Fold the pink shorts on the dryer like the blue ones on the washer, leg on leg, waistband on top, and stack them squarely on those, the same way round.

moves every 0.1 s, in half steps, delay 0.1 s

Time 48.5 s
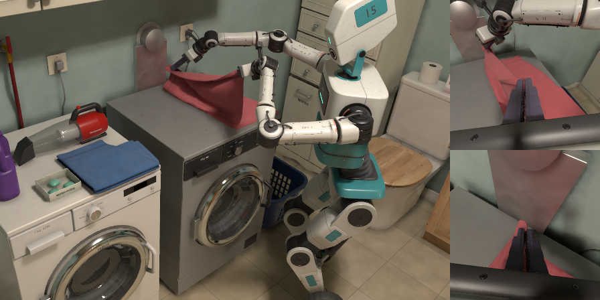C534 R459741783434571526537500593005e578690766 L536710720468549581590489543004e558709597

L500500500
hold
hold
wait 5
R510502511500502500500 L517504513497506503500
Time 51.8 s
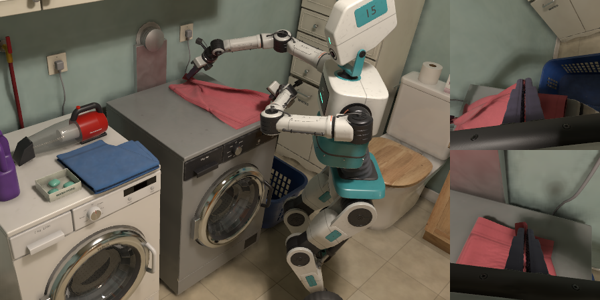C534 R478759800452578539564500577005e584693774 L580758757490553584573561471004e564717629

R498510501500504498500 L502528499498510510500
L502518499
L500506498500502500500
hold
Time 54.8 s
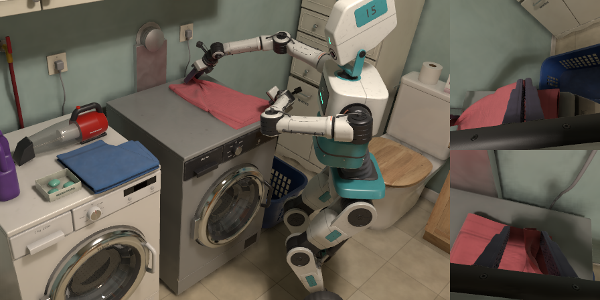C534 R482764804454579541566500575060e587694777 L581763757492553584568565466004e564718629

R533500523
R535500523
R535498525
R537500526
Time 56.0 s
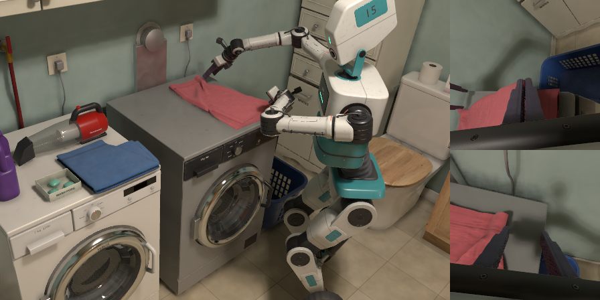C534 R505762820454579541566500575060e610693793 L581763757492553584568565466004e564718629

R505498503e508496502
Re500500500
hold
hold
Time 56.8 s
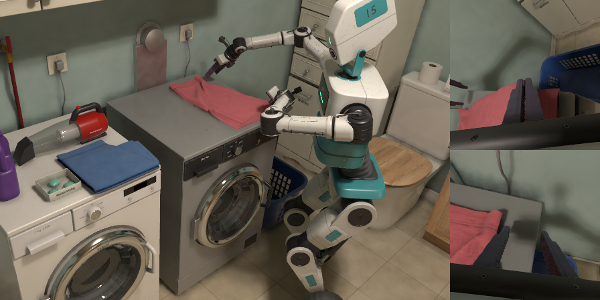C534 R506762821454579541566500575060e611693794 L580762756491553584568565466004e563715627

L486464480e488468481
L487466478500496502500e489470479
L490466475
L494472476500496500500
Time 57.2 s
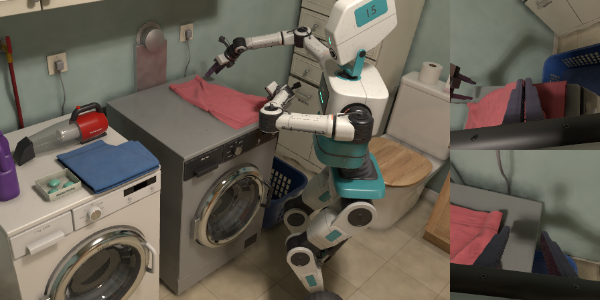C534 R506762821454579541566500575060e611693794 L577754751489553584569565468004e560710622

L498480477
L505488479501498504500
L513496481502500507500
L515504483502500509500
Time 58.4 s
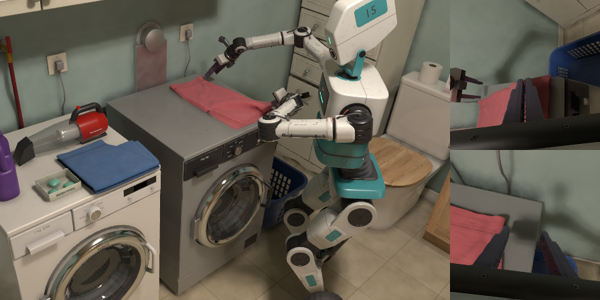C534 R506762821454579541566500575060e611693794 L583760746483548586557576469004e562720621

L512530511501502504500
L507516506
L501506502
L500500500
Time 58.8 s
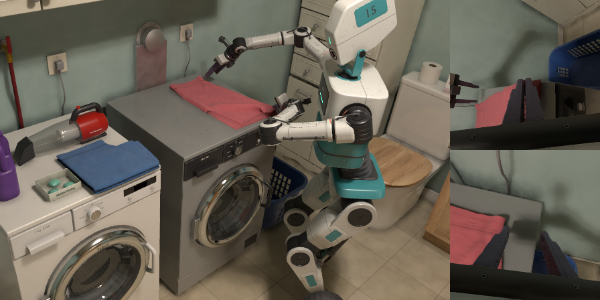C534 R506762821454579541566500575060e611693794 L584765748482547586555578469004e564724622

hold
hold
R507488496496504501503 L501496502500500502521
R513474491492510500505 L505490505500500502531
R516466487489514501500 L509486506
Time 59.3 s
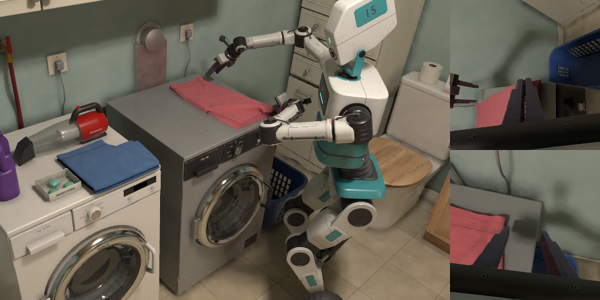C534 R508759820455580540569502573060e612692794 L585764748482547586554578469004e564724623

R518464486489514501508 L509486506
R520464486489516501500 L505490503e499488506
R520466486487516501500 L506492500e498492501
R519472482485518500500 L515496489e497498495
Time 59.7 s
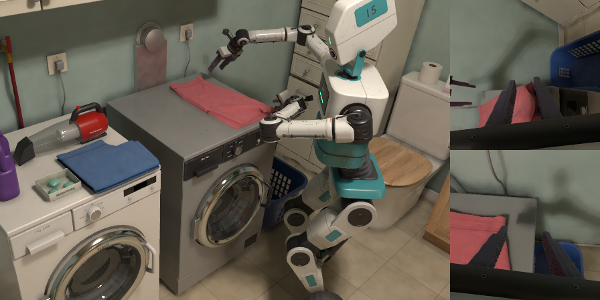C534 R512751817458583538577509564068e615690795 L587761749482547586554578469035e563722625

R521478481485520500504 L521496481
R522486479487522501500 L524494471
R522492479488524499500 L525492467500500500503
R524494479488526497500 L514488470496500499500
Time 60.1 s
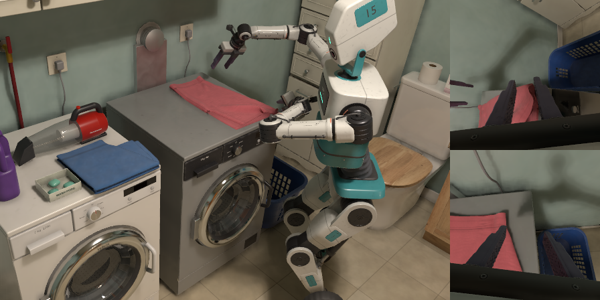C534 R517748812464586536586516548072e616689795 L592760743482547586554578469035e563722622

R524494477488526497500 L500484475492498500506
R525494475488526497500 L494480476487496501500
R527494476488528497503 L492478475485496500510
R527494476486528499500e499488498 L488476472484496500500
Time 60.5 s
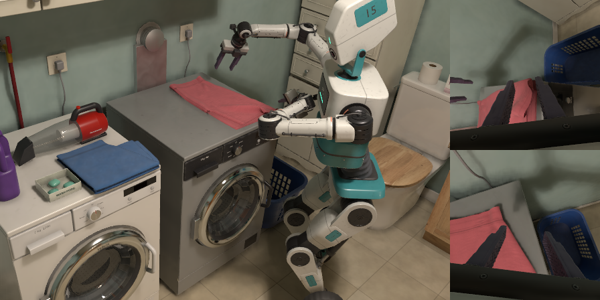C534 R522746807473590534594517528072e615688794 L591756737480554582555575464045e561715621

R525494475486528499504 L487476470483496502504
R527494474486528497500 L483476469481496501500
R525496473488528497506 L477480467479496501505
R525496473488528497500 L473482468480496499500
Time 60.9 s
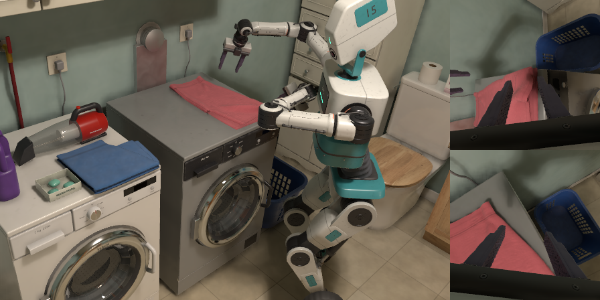C534 R528745801481593530598518505078e614686794 L587751730477565572555570455054e559703620

R526498471486528499500 L470482470480496497504
R526496471486528499500 L467484469478496497500
R525496473486530497500 L465486468479498495505
R523498473486528497500 L462486470479498495500
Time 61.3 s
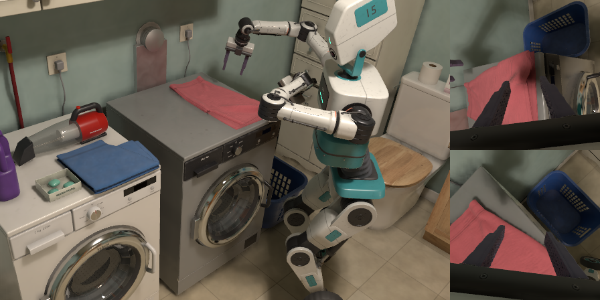C534 R534744795489596524597516482078e615686794 L580747724477576561558561446063e559694617

R523500473488528497503 L458484469479496495505
R523498475488528499500 L458486471477496494500
R521498474488526499504 L453488472477496494504
R521498474488524497500 L451488475479498495500e505472497
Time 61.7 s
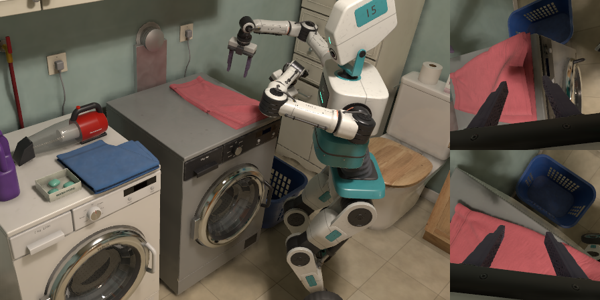C534 R538744789494598517591513461079e615686794 L570744717480586546562548438072e559688615

R521500474488524497504 L451488475481498495504e505478503
R518500476488524499500 L450490477480496497500
R516498477490522499500 L450494479481496495504
R516498477490520498500 L449496481481498495500
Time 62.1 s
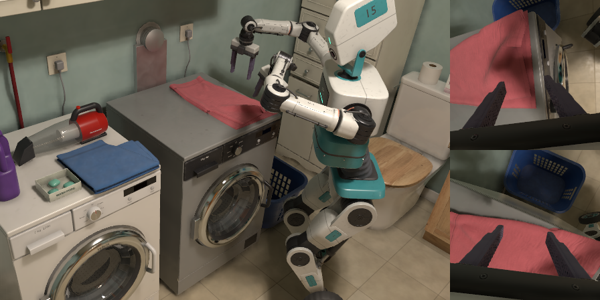C534 R543744784497600509582507444083e617687795 L559742712482593532565535433080e560684616

R514500477490520498500 L451496483482498498503
R513500481492520498500e506496501 L452496486484498498500
R513500483492518498500e508496502 L454498486486498497500
R511500482492514498500 L459500490488498497500
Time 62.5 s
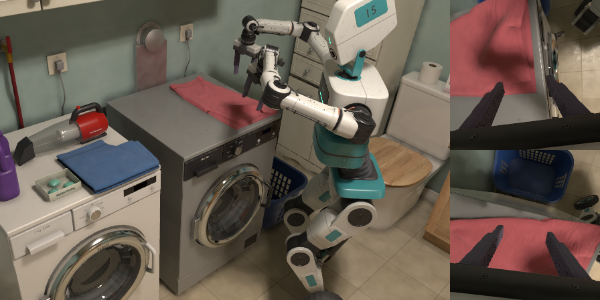C534 R546743779499600503573503432083e618686795 L549741709485597520567525430083e561683620

R510502486494512499500 L465500491490498499500
R506500493496508499500 L481500495494498500500
L492500498498498500503
L500500502500500500500
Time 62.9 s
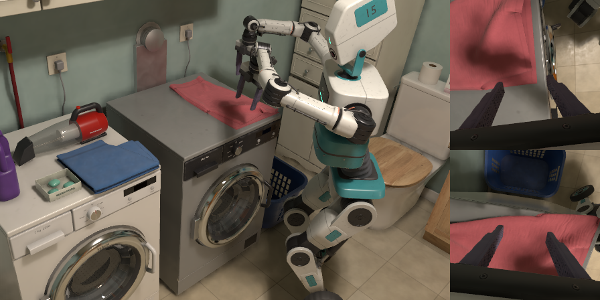C534 R547744777500600500569500428083e619687796 L544741707486598515568520429083e562683623

hold
L500500500
hold
hold
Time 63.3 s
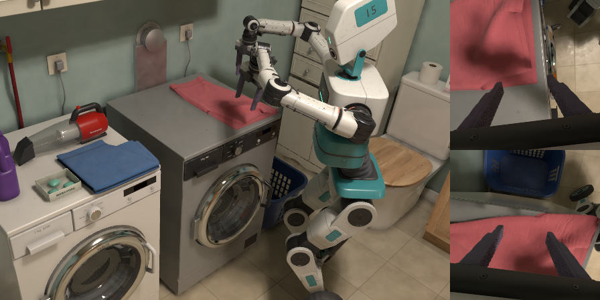C534 R547744777500600500569500428083e619687796 L544741708486598515568521429086e562683623

hold
R499510496497500503500 L496502501
R498520491494502507500 L491506504498502500500
R497528489492502508500 L488510505
R497532487491502510500 L488510505499502498500
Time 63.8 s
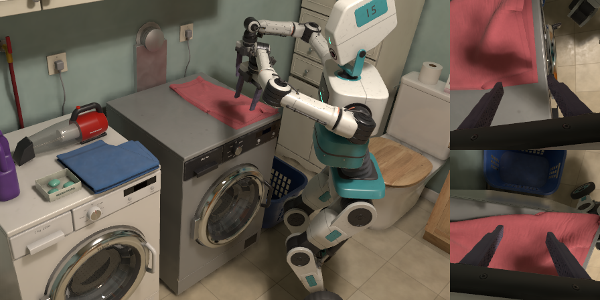C534 R547746776497600497568500427083e621689797 L543742708486598514567520428086e562684625

R498532485491502510500 L487510503499502498500
R498532485491502510500 L487510503498502500500
R497530489492504508500 L489510503498502500500
R498522491492502506500 L491508504498502500500
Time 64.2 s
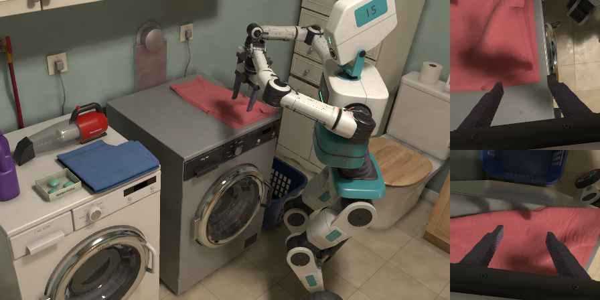C534 R546754773490599491567500426083e626693798 L540744709488598513566518427086e563686627

R500512494
R500504498500500502500
R500500500 L500500500
hold
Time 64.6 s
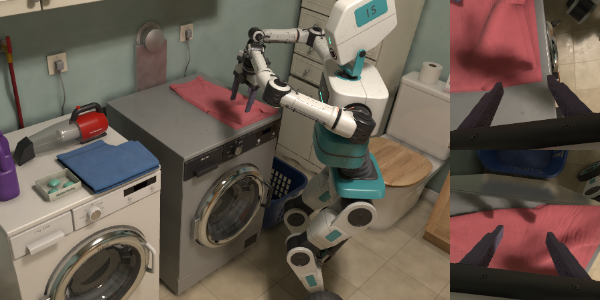C534 R546756772487599489567500425083e627694799 L539745709488598513566517427086e563686628

hold
R498500500
R497500497 L499500498 B500500498
B500500496
R497500497 L499500498 B500500495
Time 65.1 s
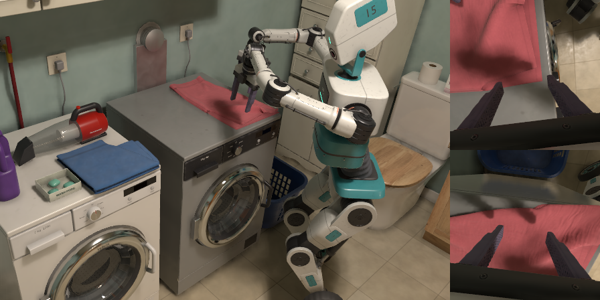C534 R546756772487599489566500425083e627694799 L539745709488598513565518426086e563686628

R495500497500498500500 L499500496500498498500 B500500494
R492500492 L496500491 B500500493
R490500489500498500500 L495500488500498500500 B500500491
R490500489500496500500 L495500488500496500500 B500500490
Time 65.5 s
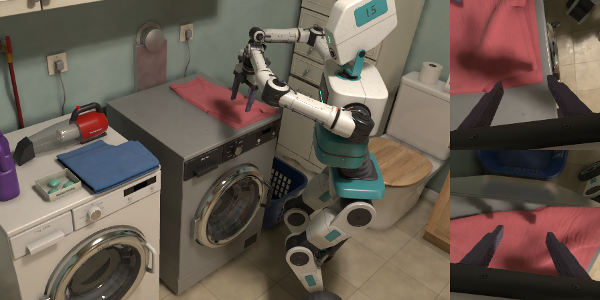C534 R546756773487599489566500425083e628693799 L539745710489599513565517426086e561686628

R488500489 L495500488500496500500 B500500489
R485500486500496500500 L494500484500496500500 B500500488
R482500483500496500500 L492500482500496500500 B500500486
R482500483500496500500 L492500482500496500500e496492483 B500500485
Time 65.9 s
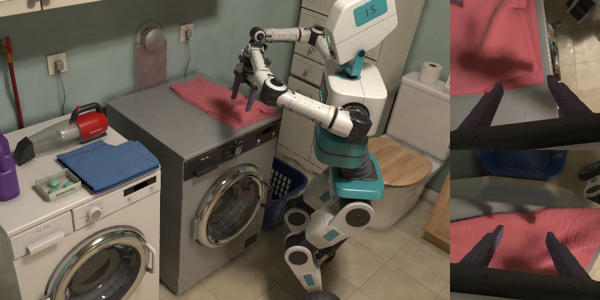C534 R547756774487599489565500424083e629692799 L540745711489598513564517426086e559686628

R480500481500494500500 L493500480500494500500 B500500484
R477500478500494500500 L489498477500494500500 B500500484
R475500477500494502500e471486491 L488500474500494500500 B500500483
R473500477500492502500 L488500474500494500500 B500500481
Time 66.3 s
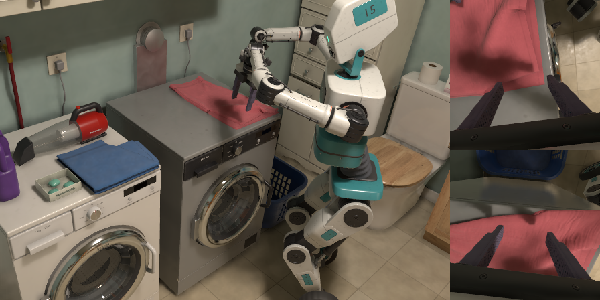C534 R548756774487599489565500424083e630689798 L540745712489598514564517425086e556685628

R473498475500492500500 L490500475500492500500 B500500480
R472500472500494500500 L488500472498492500500 B500500480
R470500472500492500500 L486500467498492500500 B500500479
R470500470500492500500 L486500467500492500500 B500500478
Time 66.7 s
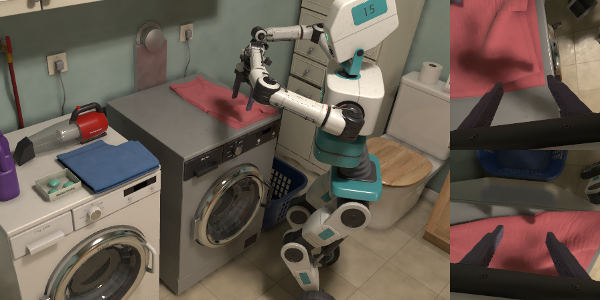C534 R549756775487599489564500423083e631687797 L540745713489599513564517425086e552685629

R469500469500492500500 L486500467500492500500 B500500478
R467500469500492500500 L486500466500492500500 B500500477
R465500468500492502500 L486500466500492500500 B500500476
R463500466500490502500 L486500466500490500500 B500500476
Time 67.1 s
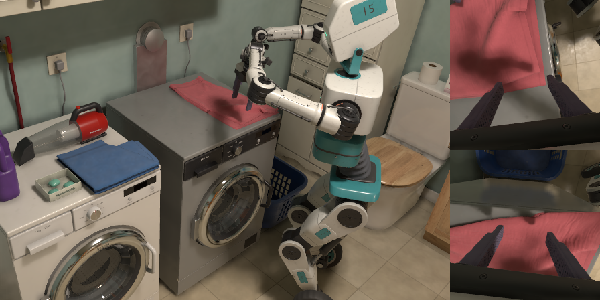C534 R549756775487599489564500423083e633686795 L540745713489598514563518424086e548685629

R463500466500490500500 L485500463498490500500e494494467 B500500476
R464500464500490500500e457490481 L483500461498490500500e494492466 B500500476
R464500464500490500500e460488480 L483500463500490500500 B500500476
R463500466500490500500 L483500463500490500500 B500500476
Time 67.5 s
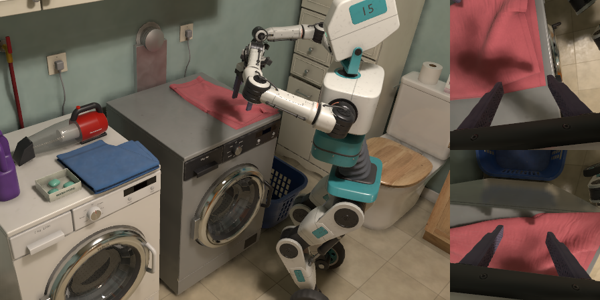C534 R550756775487599489564500423083e633684793 L541745713489598513563517424086e543685629

R461500465500490500500 L483500463500490500500 B500500476
R461500465500490502500 L485500463500490500500 B500500476
R464500464500490502500 L485500461500492500500 B500500476
R464500464500492500500 L485500463498492500500 B500500476
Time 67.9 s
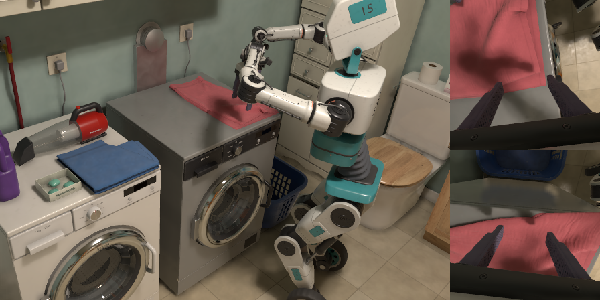C534 R549756775487599489564500423083e633684790 L541745713489598514563518425086e540685630

R461498465500492500500 L485500463498490500500 B500500476
R463500466500490500500 L485500463500490500500 B500500476
R464502464500490500500 L483500463500490500500e495494464 B500500477
R464500464500490500500 L485500463500490500500 B500500478
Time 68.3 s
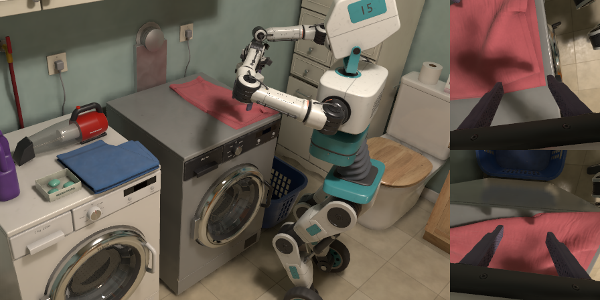C534 R550756775487599489564499423083e633685786 L541745713489598514563518424086e535685630

R463498466500490502500 L485500463500490500500 B500500479
R465500468500492502500 L484500465500492500500 B500500479
R467500469500492500500 L486500467500492500500 B500500479
R469500469500492500500 L486500467498492500500 B500500480
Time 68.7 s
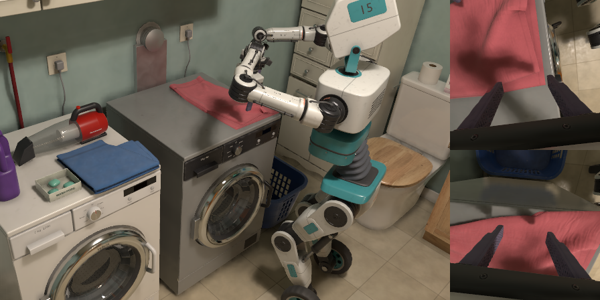C534 R549756775487598488564500423083e633686783 L540745713488598514563518425086e532685630

R469500469502492500500 L486500467498492500500 B500500482
R468500471502492500500 L487500468500492500500 B500500483
R470500472500492500500 L487500470500492500500 B500500483
R473500475500492500500 L488500472500492500500 B500500484
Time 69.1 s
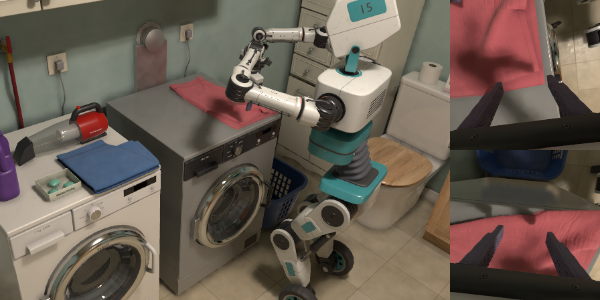C534 R548756774487599489565500424083e632686779 L540745712488598514564518425086e529686630

R475500477500494502500 L490500475500494500500 B500500486
R475500477500494502500 L490500475500494500500 B500500487
R477500478500494500500 L489500477498494500500 B500500488
R478500480500494500500 L491500479498494500500 B500500489
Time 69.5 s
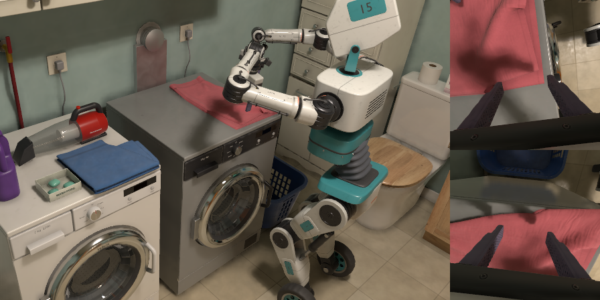C534 R547756774487598489565500424083e631687775 L540745711488598513564518426086e527686630

R482500483500496500500 L492500482 B500500490
R484500483500496500500 L494500484500496500500e500494484 B500500491
R485500484500496500500 L494500484500496500500 B500500493
R487500486500496500500 L493500486500496500500 B500500494
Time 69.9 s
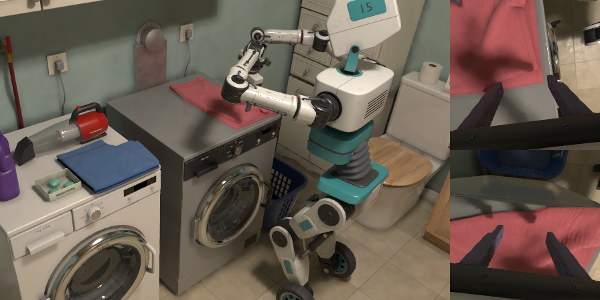C534 R547756773487598488566500425083e630688773 L539745710488598513565517426086e526686630

R488500489 L495500488500496500500 B500500495
R491500494500498500500 L496500491
R491500494 L498500493500498500500 B500500499
R494500492500498500500 L498500493
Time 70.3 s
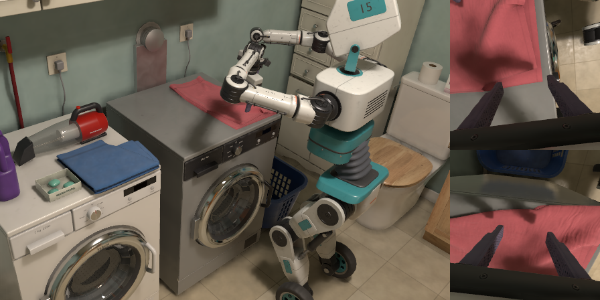C534 R546756772487598488566500425083e629689771 L539745709488598513565517426086e525686629

R497500497
R498500500 L499500498
R498500500
R499500498
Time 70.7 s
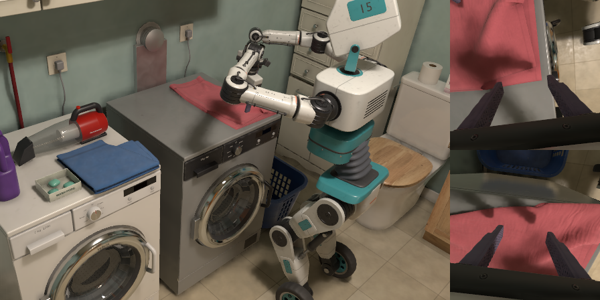C534 R545756771487598488567499426083e628689770 L539745708488598513566517427086e525686628

hold
hold
R500500500500500500503 L486504515498500500500
R498500500 L471510532497500497500
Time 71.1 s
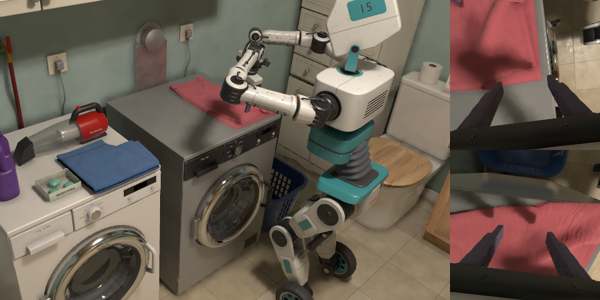C534 R545756771487598488567500426083e628689770 L538745709488598513566517427086e525686629

R498502501 L464514543495500495500
R498504501 L461516548495500495500
R498504501 L459518549497502497500
R498506501500502500500 L456520551497502497500
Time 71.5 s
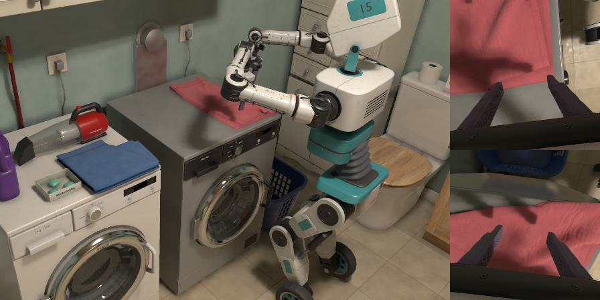C534 R544756771487598488567499426086e627689769 L530748718492599509566512426086e526689640

R498506500 L456522551495500495500
R498508500 L458522551495500495500e517506564
R498510501 L459526549495502497500
R500512502 L459526547497500497500
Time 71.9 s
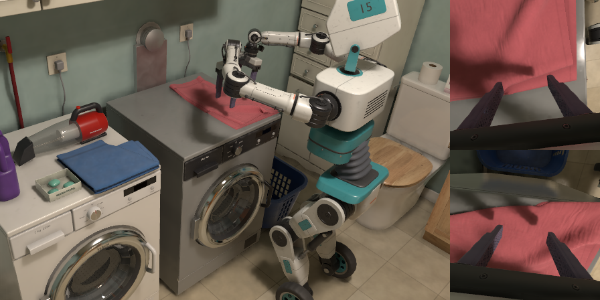C534 R544758771487598488566500425086e627690769 L521753729497600504566505425086e530691654

R500514500 L462528546497500497500
R500514500 L464528545
R500512500500502500500 L470528536498500500500
R500514500 L477530525498500500500
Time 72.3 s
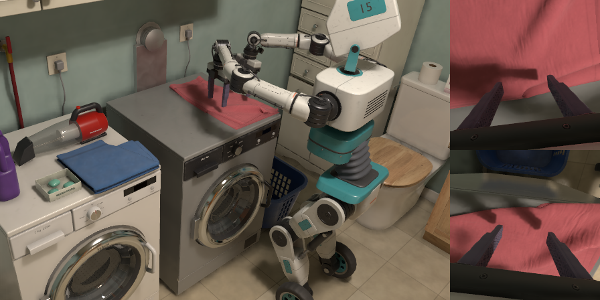C534 R544761771487598488566499425086e627692769 L513759739500600501566501425086e537695668

R500516500 L486528515498500500500
R500518500 L494526509
R500520500 L497522503
R500522500 L498522501
